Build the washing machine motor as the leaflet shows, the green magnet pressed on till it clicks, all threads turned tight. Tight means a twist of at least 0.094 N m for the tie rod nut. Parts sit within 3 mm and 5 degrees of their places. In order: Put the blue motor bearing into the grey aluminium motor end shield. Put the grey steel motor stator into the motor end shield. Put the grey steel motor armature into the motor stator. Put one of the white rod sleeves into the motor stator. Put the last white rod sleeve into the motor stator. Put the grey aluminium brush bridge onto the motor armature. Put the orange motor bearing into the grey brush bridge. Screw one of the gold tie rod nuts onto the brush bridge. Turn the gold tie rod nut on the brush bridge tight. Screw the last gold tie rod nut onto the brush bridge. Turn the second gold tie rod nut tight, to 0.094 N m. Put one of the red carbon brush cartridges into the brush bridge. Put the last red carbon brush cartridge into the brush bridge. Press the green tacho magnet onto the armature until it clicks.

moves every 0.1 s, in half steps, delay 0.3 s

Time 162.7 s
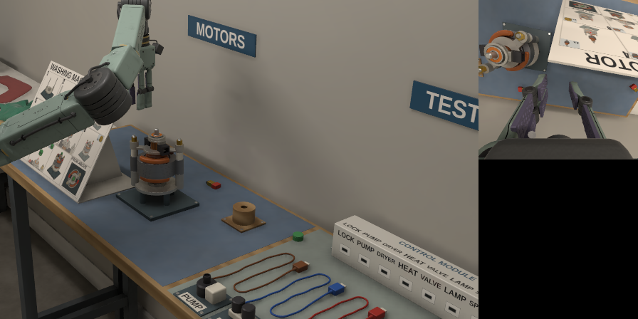C522 R431639688500600499418500557036e430610604

R438542610502452501500
R436542609503452499500
R441540598503456499500
R452534583502462501500
R465526563502472501500
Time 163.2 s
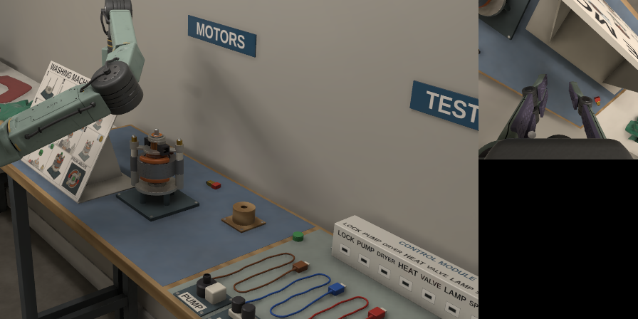C522 R416648713500600499402500521036e431613626

R478516542503482499500
R489508521501490498500
hold
hold
R503500499
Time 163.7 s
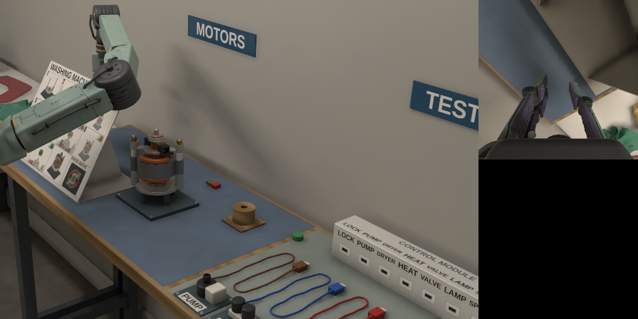C522 R406655731500600499400500493036e427617646

hold
hold
R496504503
R487516516499500502500
R470538536e485500533
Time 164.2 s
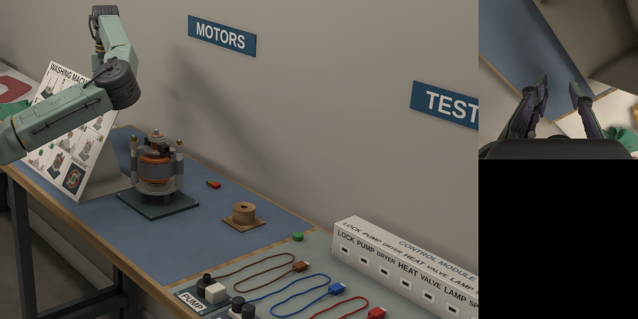C522 R406655731500600500400500493036e427617646

R453562559499498502500e474494550
R439578572499498502500e463488562
R438584574e456486567
R447580567503502499500e455486560
R458566555504502497500e460490546
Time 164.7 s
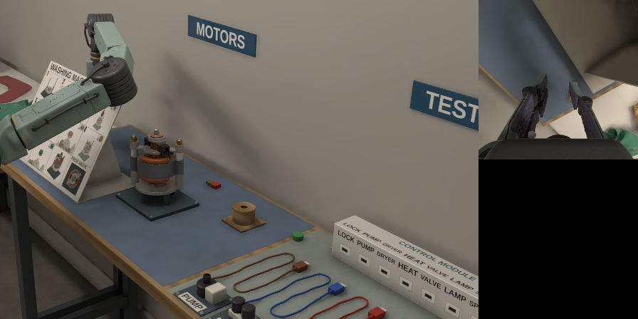C522 R397667742499600498400499493036e422617656

R473544538e472494532
R486524522e484496517
R496508507503500499500
hold
hold
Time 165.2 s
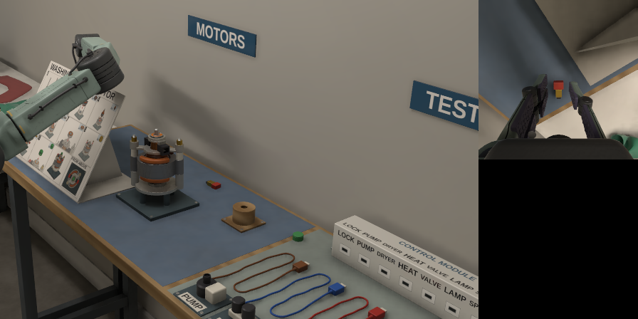C522 R387682754500600499400500493036e413615668

hold
R500508500
R502536501
R502564501502496501500
R500558500
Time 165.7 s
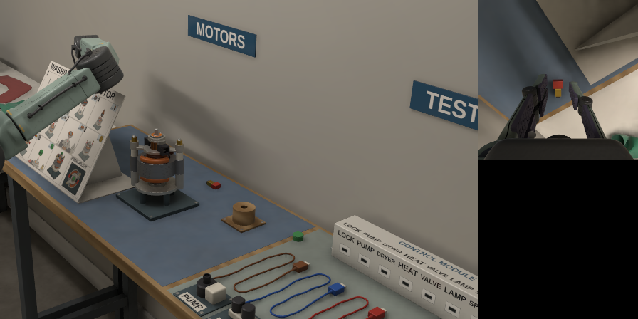C522 R387683754500600500400500493036e413615668

R501526498
R500504500500500500500
hold
R500500500
R500500500500500500464
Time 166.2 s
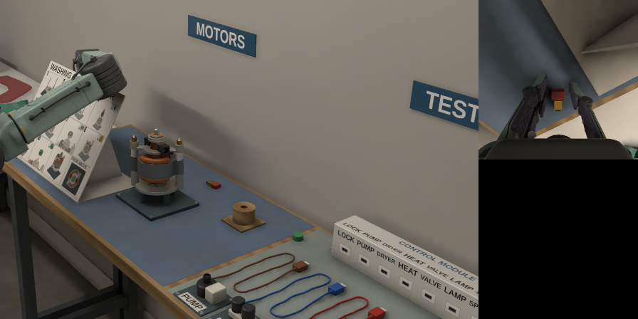C522 R387693754500600501400500492036e415619668

hold
hold
hold
hold
hold
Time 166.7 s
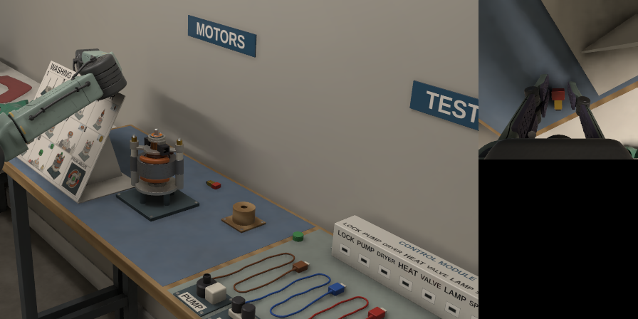C522 R387693754500600500400500492023e415619668

hold
hold
hold
hold
R501496498
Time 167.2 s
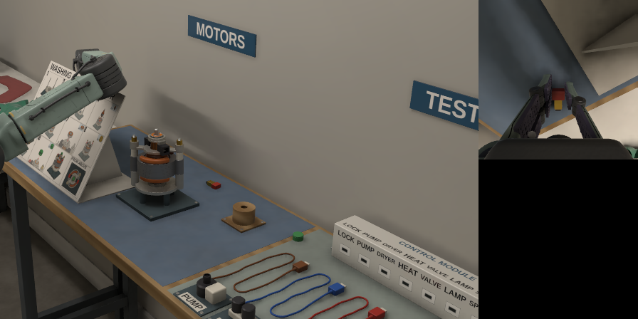C522 R387693754500600500400500492021e415619668

R512480490500498500500
R531448476499494502500e519490469
R551416455498490504500e531486446
R567392438499488502500e537484429
R575376422500486500500e539480419
R571382417498486499500e532482422
R557404426496488498500e522486437
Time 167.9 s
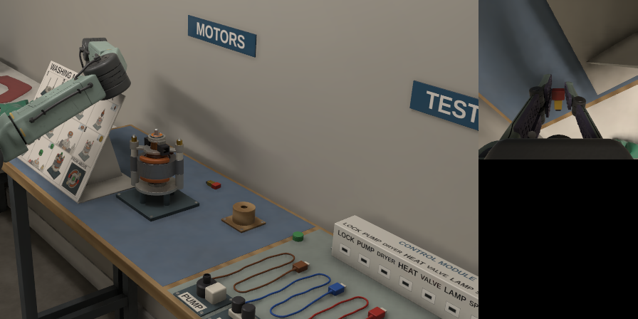C522 R395680748499600500401499486021e418617662

R536438449496492498500e511490458
R518470474e504494480
R505492491498498499500e500500496
R500500500
hold
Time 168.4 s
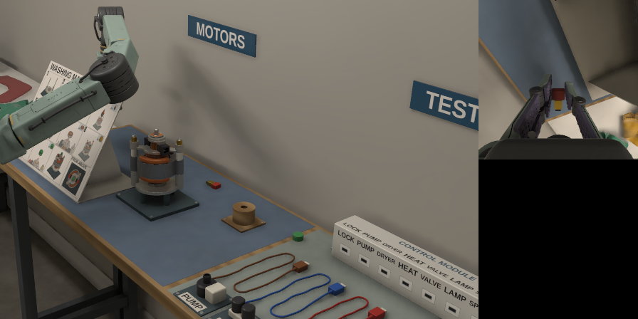C522 R410655730500600500403500477021e426613643

hold
R507498488
R517494473
R533486447500498500500
R549480424
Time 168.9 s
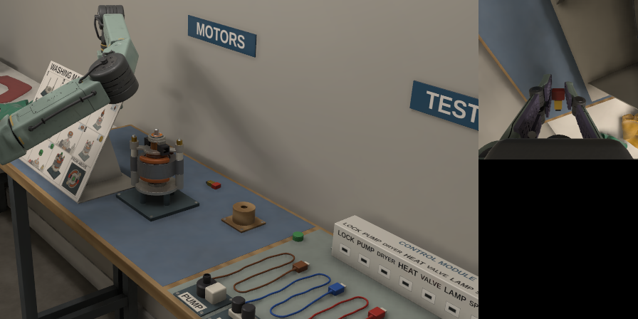C522 R410655730500600500403500476021e426613643

R558476408500498500500
R563474398499498502500
R565474394499496502500
R566476397
R564476396498498499500
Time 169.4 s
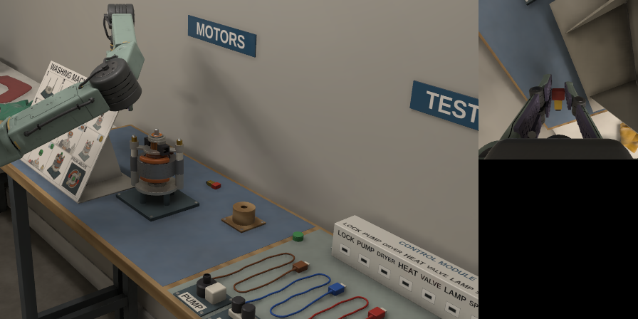C522 R423650710500600501403500475021e431612622

R563474393
R561474394
R561474394497502501500
R561476392497504501500
R561478394
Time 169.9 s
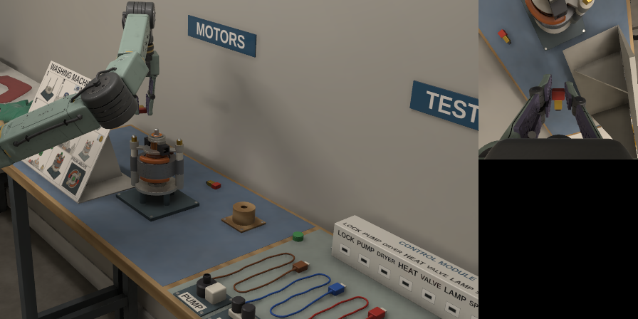C522 R440643683500600501404500473021e430614598

R560484391500500500500e471500426
R558490390500496500500e462490426
R555508391498486499500e467502430
R550530397498474499500e465508434
R541554413498462499500e472524438
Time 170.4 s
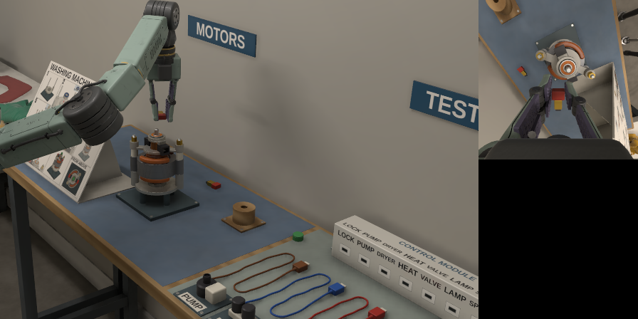C522 R454639657499600501403500474021e426615582

R526564439500454500500e482532452
R512562468500456500500e486522466
R501548489500468500500e491510482
R498524499499482497500
R498510499
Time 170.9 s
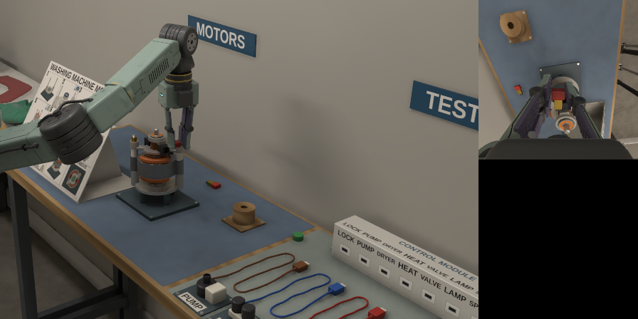C522 R465651635499600500417500444021e418620564

R500502500500498500500
hold
hold
R498498504500498500500
R496498507
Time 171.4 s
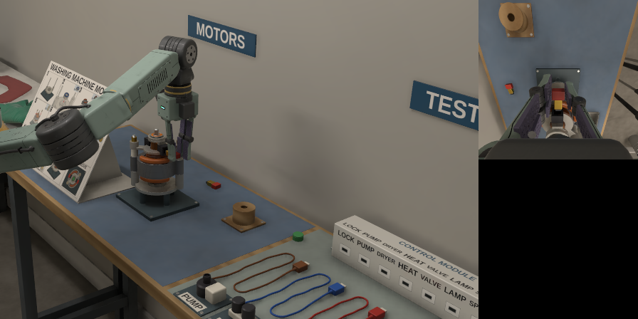C522 R465655635500600500422500437021e417621563

R494498511500498500500
R494500511
R493500510
R493500510
hold
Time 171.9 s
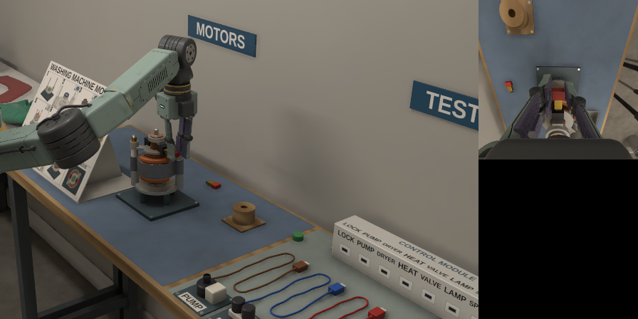C522 R464654637500600500423500436021e418620564

hold
R499500502
hold
hold
R498498504
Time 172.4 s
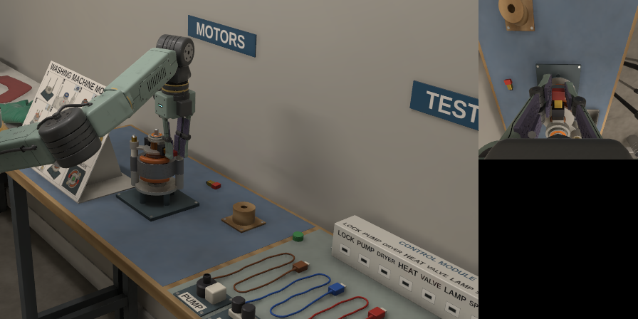C522 R463655638500600500423500436021e418620564

R494498508
R490498511
R490500511
R492500511
R492500511
R494498508
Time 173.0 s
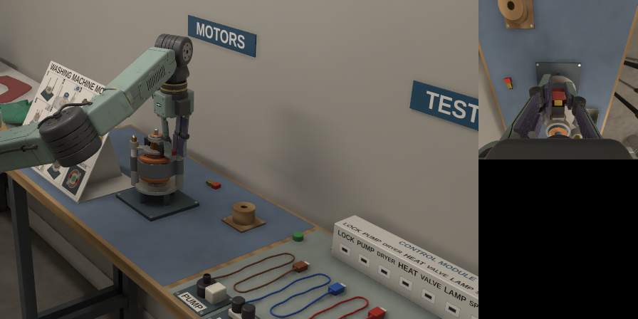C522 R461655639500600500423500436021e418620565

hold
R496498503501498503500
hold
R496498503502498501510
R496498503500498500509
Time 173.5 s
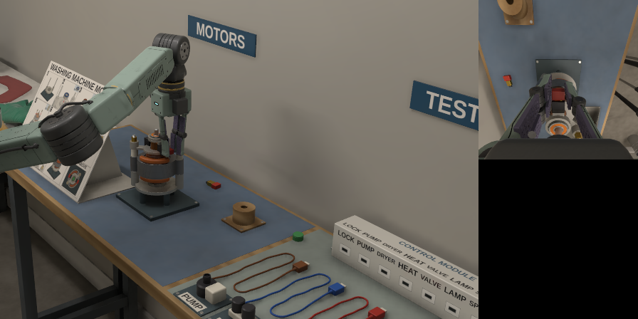C522 R460655641500600500423500436021e419619565

R499500502500500500500
hold
R501500498
R500488500
R501472498
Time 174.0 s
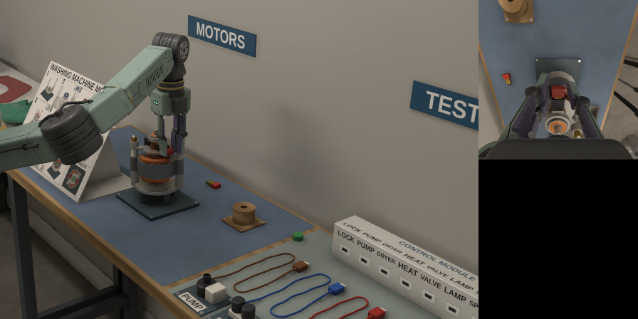C522 R460654642500600500423500436030e419620566

R501466498
R501468498
R500478500
hold
R500498500
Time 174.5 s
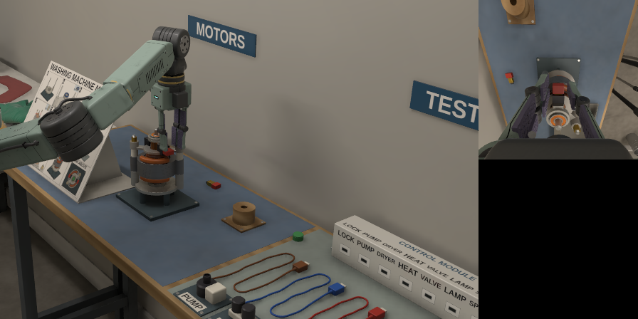C522 R460649641500600500423500436030e418617567

hold
R500500500500502500506
R502492501500510500500
R503482504500520500500
R506478510502538501500
R511484517502558501500
